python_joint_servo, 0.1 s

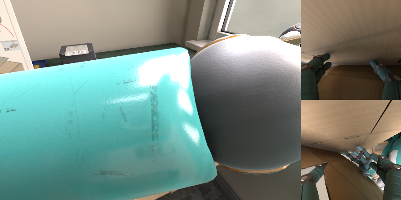R joints 6 51 7 93 117 -88 -172, 345 -306 857, 6 91 -40, -99 10 8, 96, tips 0 -58 145, 12 55 147, -12 55 147. L joints 65 4 -81 102 8 -81 -11, 354 -206 821, 59 -41 -70, 52 85 -7, 97, tips 0 57 146, 12 -57 146, -12 -56 147. Torso joints 471. Base. Head -27 38. Camera 184 -38 1035, 70 -36 -61, -45 -89 0
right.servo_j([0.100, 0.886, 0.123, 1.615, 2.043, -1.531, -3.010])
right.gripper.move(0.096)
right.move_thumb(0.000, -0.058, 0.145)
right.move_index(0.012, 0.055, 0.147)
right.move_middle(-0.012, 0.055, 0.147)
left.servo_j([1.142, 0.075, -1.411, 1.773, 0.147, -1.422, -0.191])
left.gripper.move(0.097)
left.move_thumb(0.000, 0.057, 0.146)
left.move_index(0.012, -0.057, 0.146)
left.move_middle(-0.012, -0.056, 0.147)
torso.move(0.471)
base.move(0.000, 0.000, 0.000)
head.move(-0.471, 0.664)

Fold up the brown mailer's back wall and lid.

right.servo_j([0.108, 0.891, 0.112, 1.605, 2.042, -1.537, -2.982])
right.gripper.move(0.081)
right.move_thumb(0.000, -0.050, 0.146)
right.move_index(0.012, 0.055, 0.146)
right.move_middle(-0.012, 0.055, 0.146)
left.servo_j([1.134, 0.084, -1.414, 1.760, 0.160, -1.388, -0.192])
left.gripper.move(0.082)
left.move_thumb(0.000, 0.050, 0.147)
left.move_index(0.012, -0.055, 0.147)
torso.move(0.469)
